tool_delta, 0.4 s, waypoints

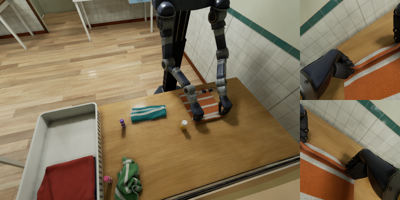R 364 902 488, 19 94 -27, 25 -31 -92, 1, tips 15 35 125, 22 51 126, 3 51 126, -13 47 122, -28 49 109. L 542 903 536, -3 94 -33, -25 31 92, 0, tips 15 -37 124, 22 -53 126, 1 -51 127, -12 -47 122, -28 -48 109. Base. Camera 1733, -1 80 59, 100 1 0

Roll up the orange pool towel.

R500499501500500500499t504533484i497479490m502490494r500501500l500501500 L501502500500500500500t504468485i498520491m504511493r500500500l500499500
